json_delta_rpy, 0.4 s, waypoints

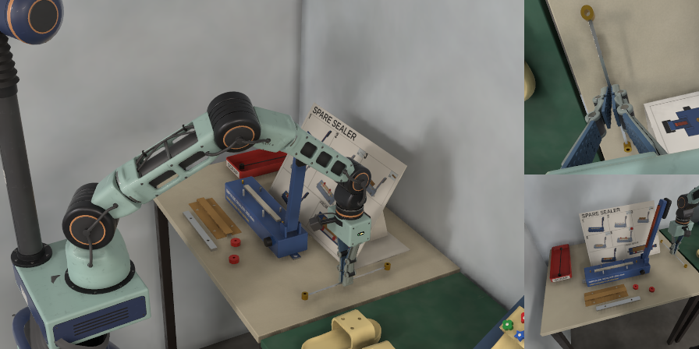R 582 -147 838, 1 0 -100, 2 100 0, 4. Camera -348 -1347 1979, 44 75 -50, 87 -50 0

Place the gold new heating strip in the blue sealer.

{"arm": {"position": {"x": -12.4, "y": 3.6, "z": 62.9}, "rotation": {"roll": 0.0, "pitch": 0.0, "yaw": -1.7}, "grip": 0.00}}
